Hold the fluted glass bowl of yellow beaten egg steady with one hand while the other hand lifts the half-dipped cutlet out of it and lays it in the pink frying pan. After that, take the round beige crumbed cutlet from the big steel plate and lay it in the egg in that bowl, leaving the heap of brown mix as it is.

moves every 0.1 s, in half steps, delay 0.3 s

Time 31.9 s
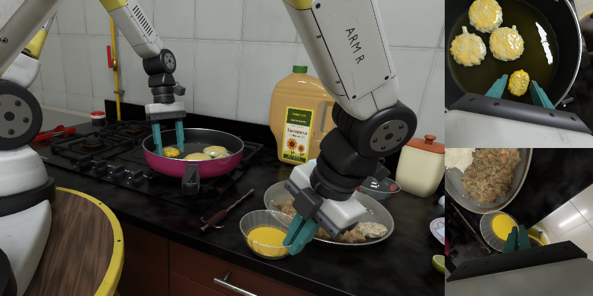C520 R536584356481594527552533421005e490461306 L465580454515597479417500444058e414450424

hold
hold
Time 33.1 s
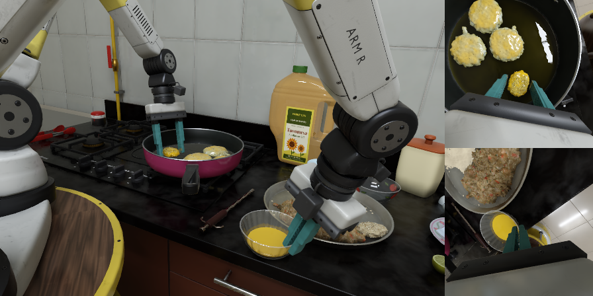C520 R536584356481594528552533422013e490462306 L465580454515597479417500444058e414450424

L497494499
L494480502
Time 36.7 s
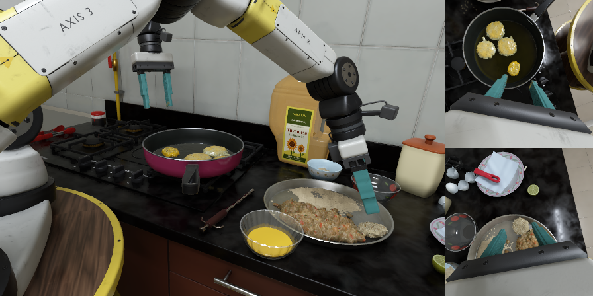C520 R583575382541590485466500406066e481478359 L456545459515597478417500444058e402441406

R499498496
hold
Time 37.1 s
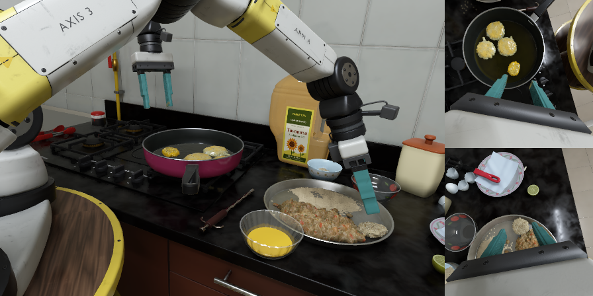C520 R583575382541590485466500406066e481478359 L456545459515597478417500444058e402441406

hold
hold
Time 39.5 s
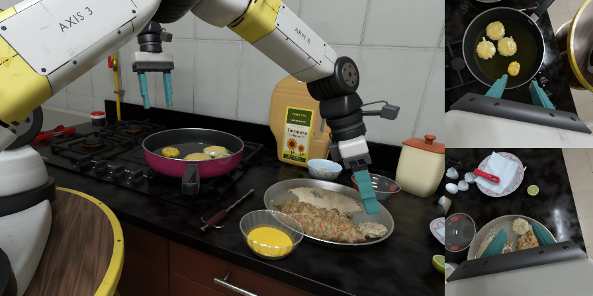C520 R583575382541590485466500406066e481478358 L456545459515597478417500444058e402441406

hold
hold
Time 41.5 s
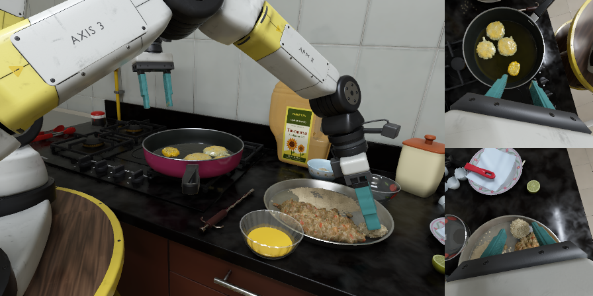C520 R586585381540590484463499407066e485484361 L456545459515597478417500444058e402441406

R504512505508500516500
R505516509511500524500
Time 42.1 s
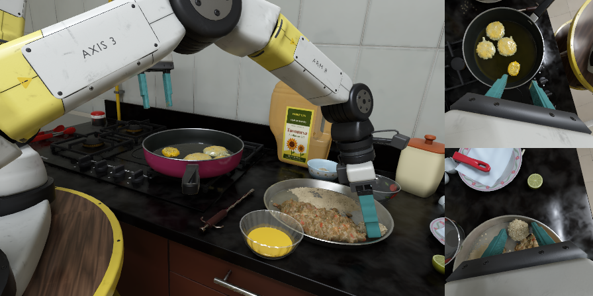C520 R586588382528595486462498407061e494492356 L456545458515597479417501444058e402441406

R502506499506498504497
hold
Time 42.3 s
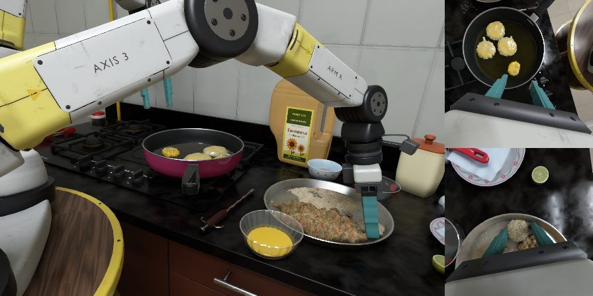C520 R587591383518598491462498407058e499497353 L456545459515597478417500444058e402441406

R499502498502500499497
hold
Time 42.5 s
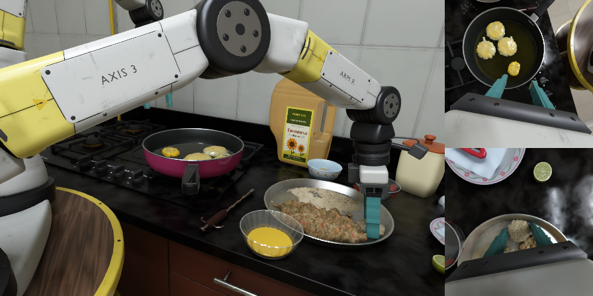C520 R587591383516598492463499407055e500498352 L456545459515597478417500444058e402441406

R499502496502498499497
hold
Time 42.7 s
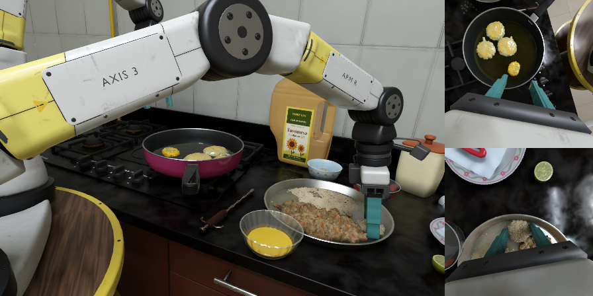C520 R587591383516598493463499407052e500498352 L456545459515597478417500444058e402441406

R499500496502500499497
hold
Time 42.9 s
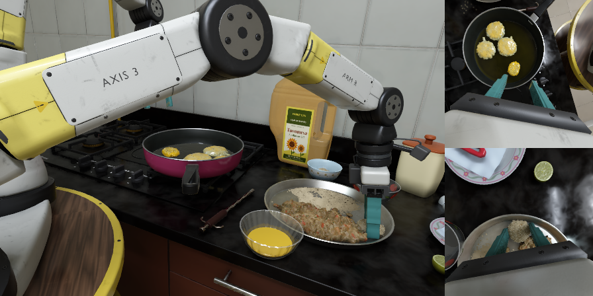C520 R587591383516598493463499407049e500498352 L456545459515597478417500444058e402441406

R499500498500500500497
hold
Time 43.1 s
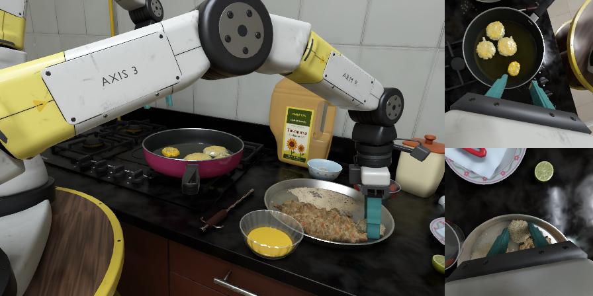C520 R587592383516599494463500407047e500497351 L456545459515597478417500444058e402441406

R499500498500500500497
hold
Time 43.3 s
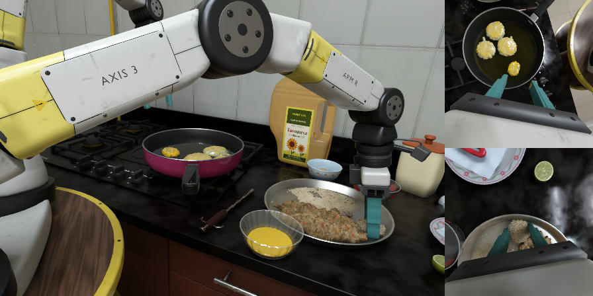C520 R588592383516599494463500407044e500498351 L456545459515597478417500444058e402441406

hold
hold
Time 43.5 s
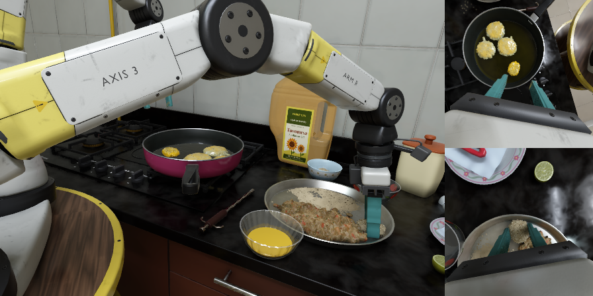C520 R588592383516599493463500407041e501498351 L456545459515597478417500444058e402441406

hold
hold
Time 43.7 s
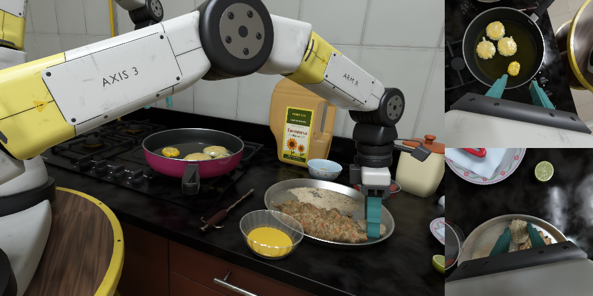C520 R588592383516599493463500407041e501498351 L456545459515597478417500444058e402441406

R497490497
R497480497
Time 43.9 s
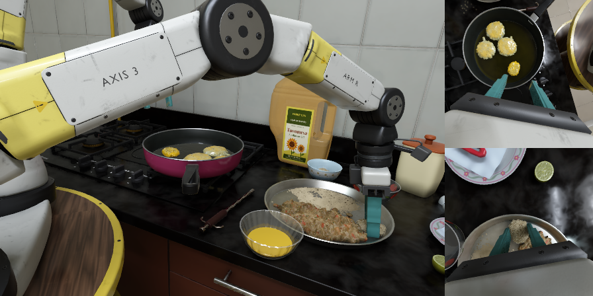C520 R588592383516599494463500407041e501498351 L456545459515597478417500444058e402441406

R497468497
R495462498
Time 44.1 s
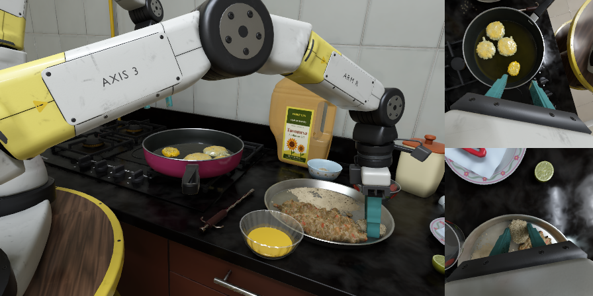C520 R587591383516599493463500407041e500497351 L456545459515597478417500444058e402441406

R490454497
R485450495
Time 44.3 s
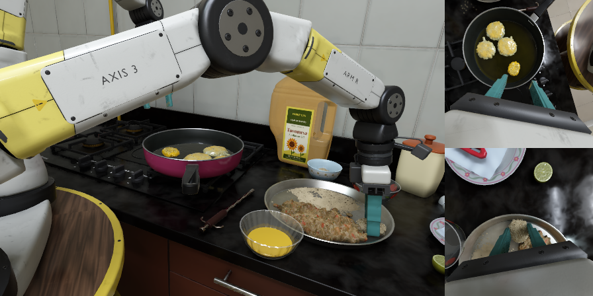C520 R587589383516599493463500407041e500496351 L456545459515597478417500444058e402441406

R487454494
R490466495
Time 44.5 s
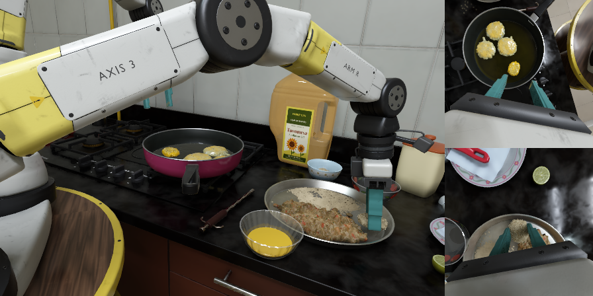C520 R587584383516599493463500407041e499493351 L456545459515597478417500444058e402441406

R494480496
hold
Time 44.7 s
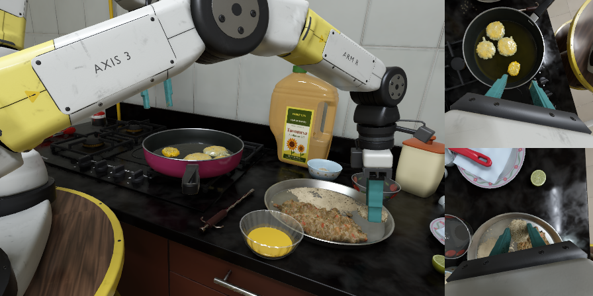C520 R585580383516599494463500407041e497489350 L456545459515597478417500444058e402441406

hold
hold
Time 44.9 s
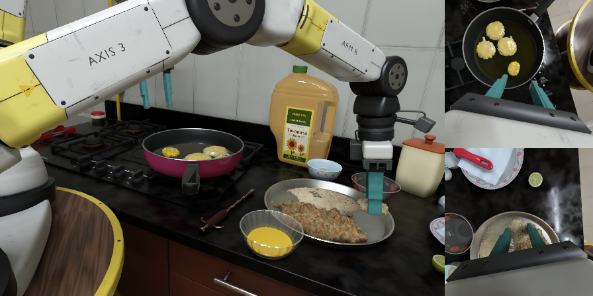C520 R585577383516599494463500407041e496488350 L456545459515597478417500444058e402441406

hold
hold
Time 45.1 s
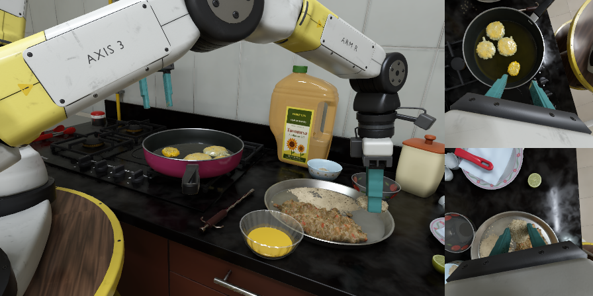C520 R585576383516599493463500407041e496488350 L456545459515597478417500444058e402441406

hold
hold
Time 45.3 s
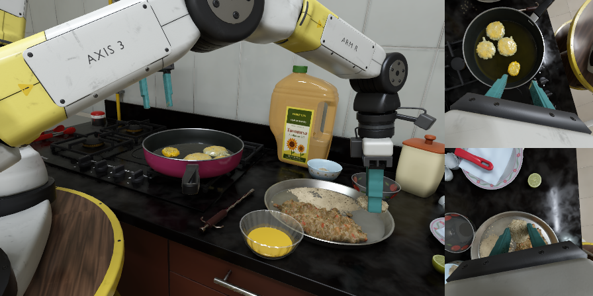C520 R585576383516599493463500407041e496488350 L456545459515597478417500444058e402441406

hold
hold
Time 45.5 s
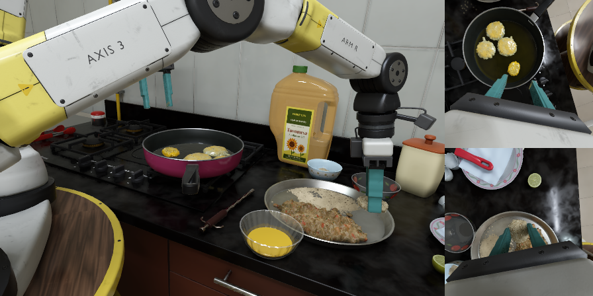C520 R585576383516599493463500407041e496488350 L456545459515597478417500444058e402441406

hold
hold
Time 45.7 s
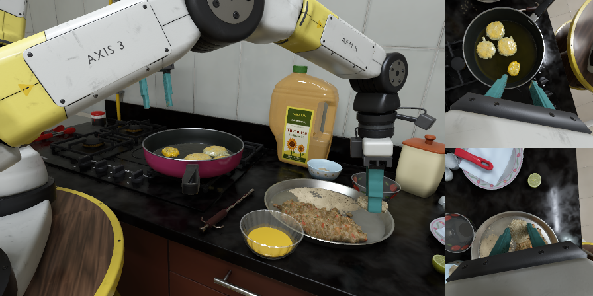C520 R585576383516599493463500407041e496488350 L456545459515597478417500444058e402441406

hold
hold
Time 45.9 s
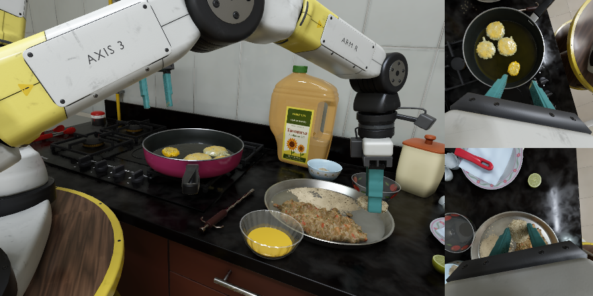C520 R585576383516599493463500407041e496488350 L456545459515597478417500444058e402441406

hold
hold
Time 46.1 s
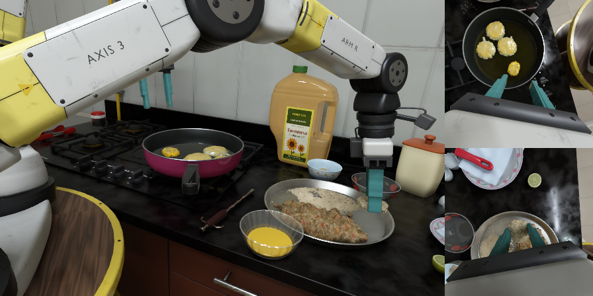C520 R585576383516599493463500407041e496488350 L456545459515597478417500444058e402441406

hold
hold
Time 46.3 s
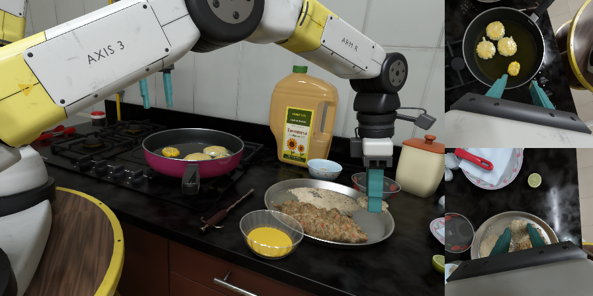C520 R585576383516599493463500407041e496488350 L456545459515597478417500444058e402441406

hold
hold
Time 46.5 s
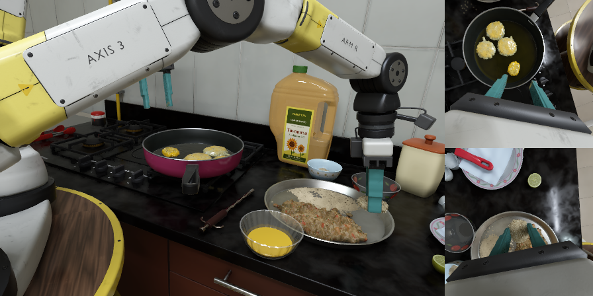C520 R585576383516599493463500407041e496488350 L456545459515597478417500444058e402441406

hold
hold
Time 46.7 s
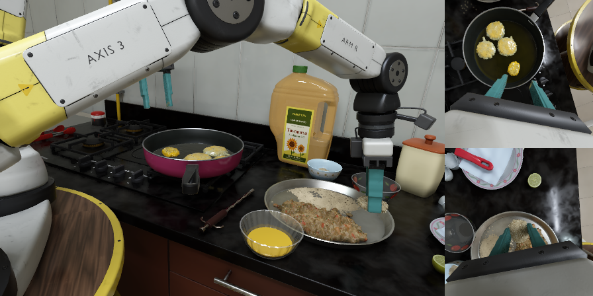C520 R585576383516599493463500407041e496488350 L456545459515597478417500444058e402441406

hold
hold
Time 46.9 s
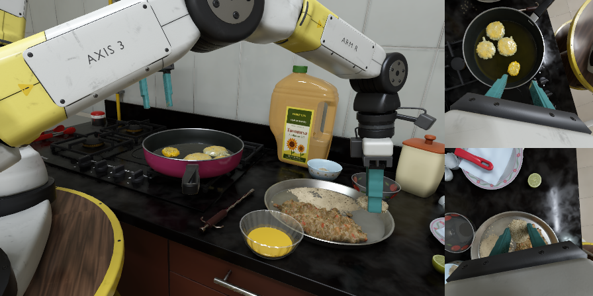C520 R585576383516599493463500407041e496488350 L456545459515597478417500444058e402441406

hold
hold
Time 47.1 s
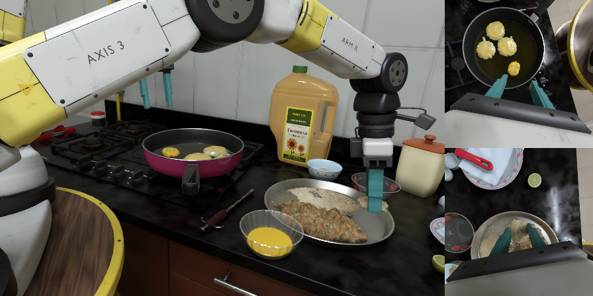C520 R585576383516599493463500407041e496488350 L456545459515597478417500444058e402441406

hold
hold
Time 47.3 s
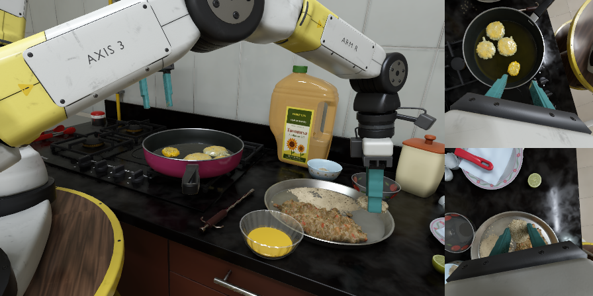C520 R585576383516599493463500407041e496488350 L456545459515597478417500444058e402441406

hold
hold
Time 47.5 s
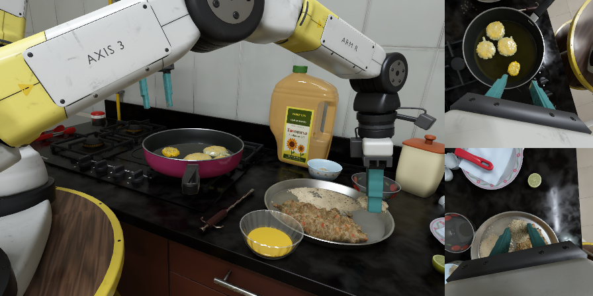C520 R585576383516599493463500407041e496488350 L456545459515597478417500444058e402441406

hold
hold
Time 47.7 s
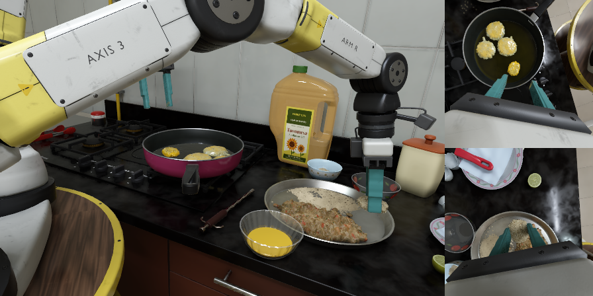C520 R585576383516599493463500407041e496488350 L456545459515597478417500444058e402441406

hold
hold
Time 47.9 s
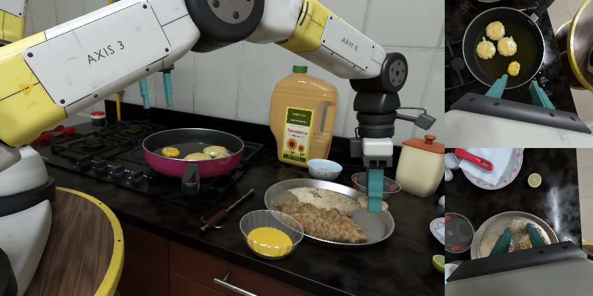C520 R585576383516599493463500407041e496488350 L456545459515597478417500444058e402441406

hold
hold
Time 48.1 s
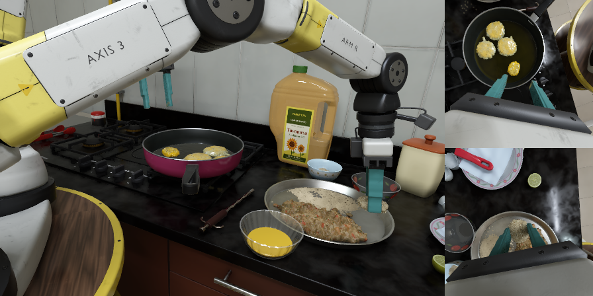C520 R585576383516599493463500407041e496488350 L456545459515597478417500444058e402441406

hold
hold
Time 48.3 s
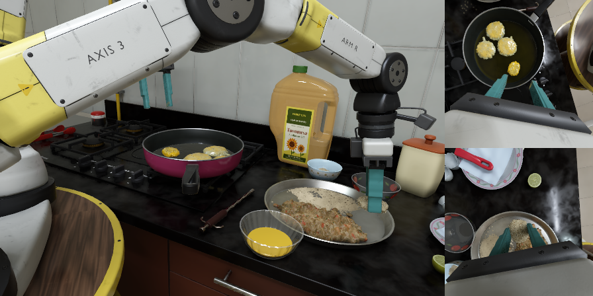C520 R585576383516599493463500407041e496488350 L456545459515597478417500444058e402441406

hold
hold
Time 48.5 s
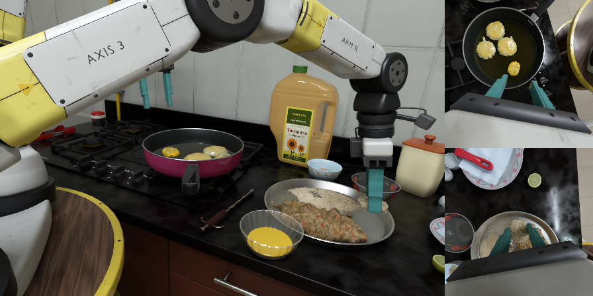C520 R585576383516599493463500407041e496488350 L456545459515597478417500444058e402441406

hold
R478498493
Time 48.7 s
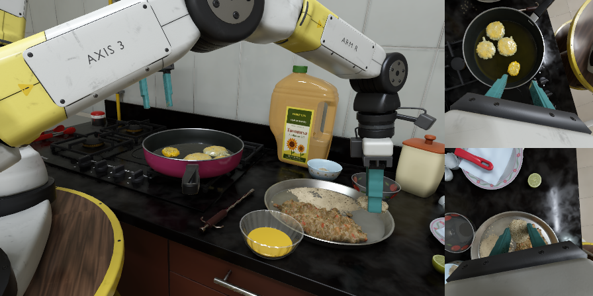C520 R585576383516599493463500407041e496488350 L456545459515597478417500444058e402441406

R457496486
R431490480
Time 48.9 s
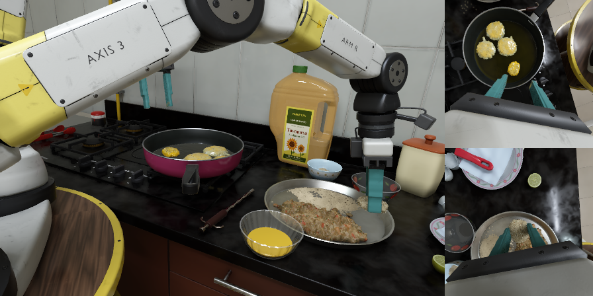C520 R585576383516599493463500407041e496488350 L456545459515597478417500444058e402441406

R412490472
R398490470
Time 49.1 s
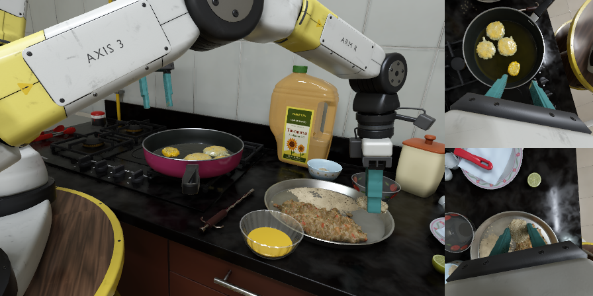C520 R582576382516599493463500407041e493483349 L456545459515597478417500444058e402441406

R393492468
R391492467
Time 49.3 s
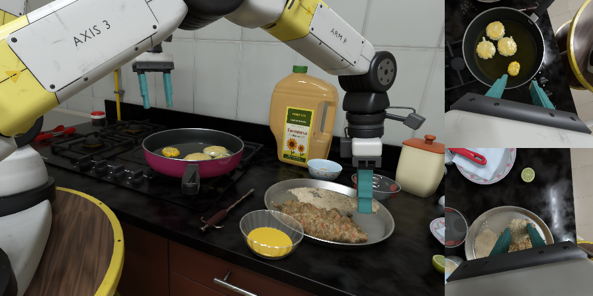C520 R571575379516598494463500407041e487474348 L456545459515597478417500444058e402441406

R391492469
R392492466
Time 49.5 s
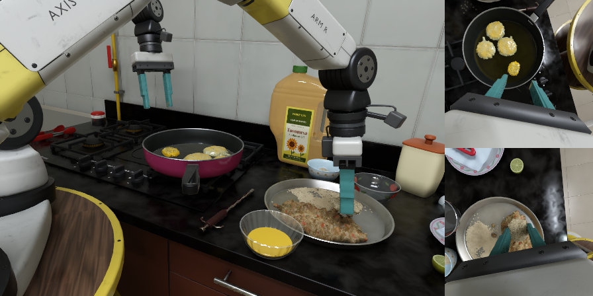C520 R560574376516598494463500407041e479465345 L456545459515597478417500444058e402441406

R395500467
R415530475
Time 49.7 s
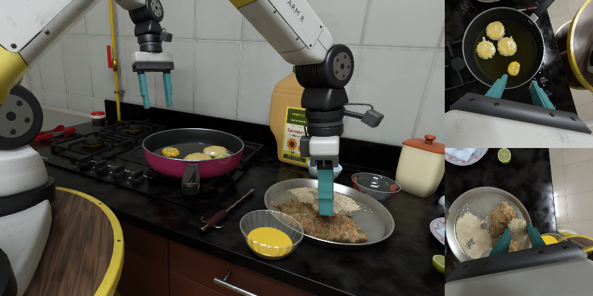C520 R548574373516598494463500407041e471458342 L456545459515597478417500444058e402441406

R441558483
R469564490
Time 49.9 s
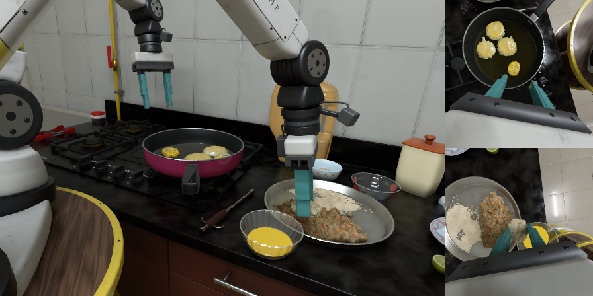C520 R537573369516598494463500407041e464453339 L456545459515597478417500444058e402441406

R490554495
R499540496
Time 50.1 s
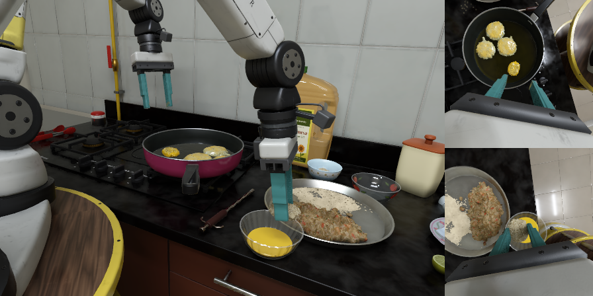C520 R530580368516598494463500407041e463452340 L456545459515597478417500444058e402441406

R499530496500500500510
hold
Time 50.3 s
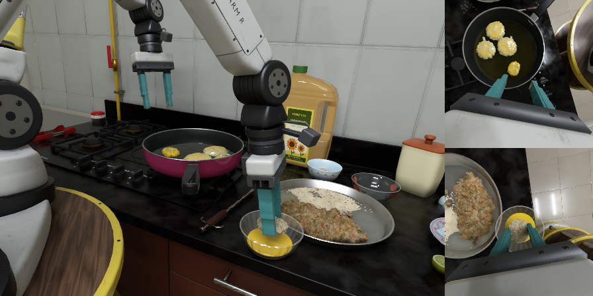C520 R529585367516598493463500407041e464454343 L456545459515597478417500444058e402441406

R499504498
R499498498
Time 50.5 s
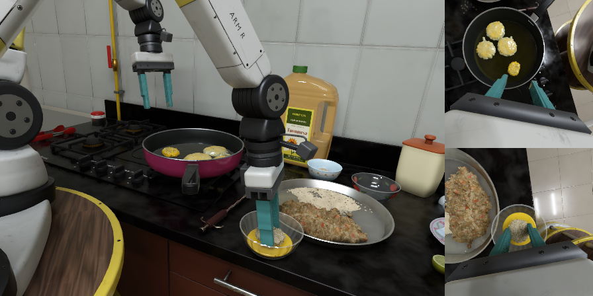C520 R529589367516599493463500407041e466456344 L456545459515597478417500444058e402441406

hold
hold
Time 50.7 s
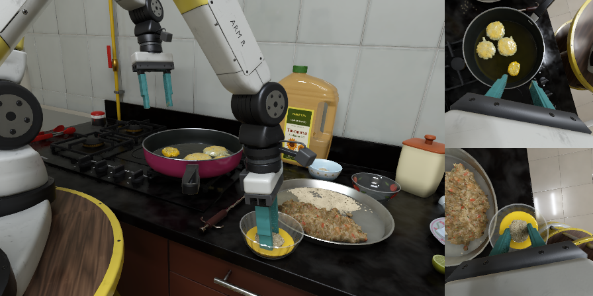C520 R529590367516598493463500407051e466456345 L456545459515597478417500444058e402441406

hold
R499496498
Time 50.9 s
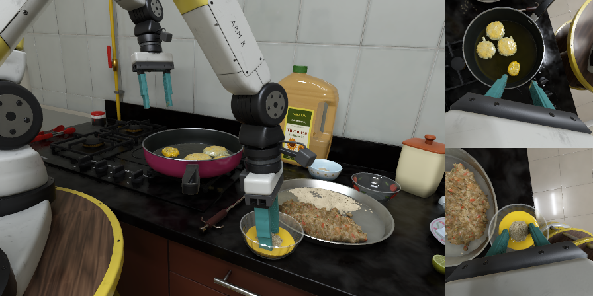C520 R529590367516598493463500407051e466456345 L456545459515597478417500444058e402441406

R499492498502500499506
R499488498
